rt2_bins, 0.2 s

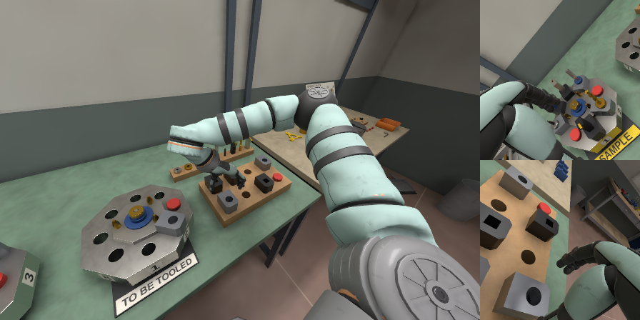R 428 -241 995, 0 1 -100, -37 -93 -1, 75, tips 13 -5 104, 20 83 105, 6 83 105. L 270 330 1201, 0 0 -100, -100 0 0, 81, tips 13 10 103, 18 -89 104, 3 -90 105. Base. Head -36 31. Camera 140 -52 1368, 62 -50 -61, -58 -81 8

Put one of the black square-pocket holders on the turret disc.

0 128 101 127 129 128 83 18 128 128 128 128 128 128 128 128 128 128 128 128 128 128 128 0 128 128 128 128 128 128 128 128 128 128 128 128 128 128
